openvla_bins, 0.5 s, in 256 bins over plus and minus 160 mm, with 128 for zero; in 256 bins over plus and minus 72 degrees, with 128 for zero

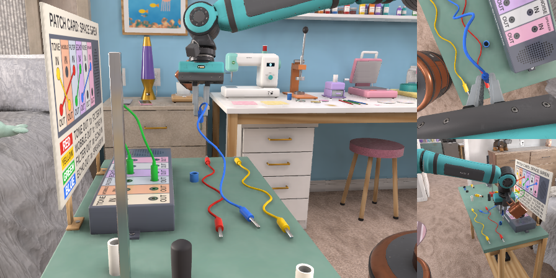R -19 -69 906, -2 100 -2, -100 -2 0, 12. Camera 300, 1 -97 -24

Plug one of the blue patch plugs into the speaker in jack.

54 153 79 93 134 132 0
